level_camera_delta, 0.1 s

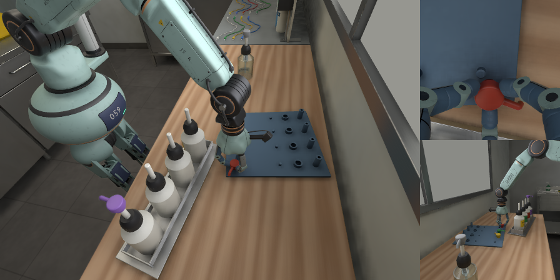R 27 522 378, 3 100 -1, -57 1 -82, 24, tips 0 -20 146, 17 10 147, -18 10 147. Base. Camera 556, -7 73 68, 100 10 0

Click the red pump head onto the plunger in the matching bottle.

R500500500500500500483t500530481i464480469m536480470
